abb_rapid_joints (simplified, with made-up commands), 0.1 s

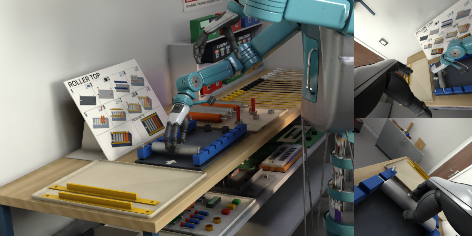R joints 55 14 -64 66 66 -43 -25, 554 13 46, 9 12 -99, 48 87 15, 33, tips 15 23 125, 21 71 126, 4 71 126. L joints 110 33 -85 129 70 -95 93, 412 89 336, 0 0 -100, -100 0 0, 96, tips 15 12 123, 21 -106 124, 4 -106 125. Torso joints 363. Base. Camera 516 1801 623, 2 -97 -26, -100 0 -8
T_ROB_R: MoveAbsJ [55.2,13.7,-63.9,65.9,65.9,-42.7,-24.5], v10, fine, tool0;
T_ROB_R: g_MoveTo 32.9;
T_ROB_R: Set_thumb [14.7,23.3,124.5];
T_ROB_R: Set_index [20.9,71.1,125.8];
T_ROB_R: Set_middle [4.0,71.3,126.2];
T_ROB_L: MoveAbsJ [109.6,33.5,-85.5,128.5,70.5,-95.3,93.4], v10, fine, tool0;
T_ROB_L: g_MoveTo 96.0;
T_ROB_L: Set_thumb [15.2,12.0,123.1];
T_ROB_L: Set_index [21.2,-105.7,124.2];
T_ROB_L: Set_middle [4.1,-106.2,125.3];
Set_torso [362.9];
Set_base [0.0,0.0,0.0];

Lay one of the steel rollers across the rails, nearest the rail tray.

T_ROB_R: MoveAbsJ [55.2,13.7,-64.0,65.9,65.9,-42.8,-24.5], v20, fine, tool0;
T_ROB_R: g_MoveTo 35.4;
T_ROB_R: Set_thumb [14.7,21.5,124.5];
T_ROB_R: Set_index [20.9,71.8,125.7];
T_ROB_R: Set_middle [4.1,72.6,126.2];
Set_base [0.0,0.1,0.0];
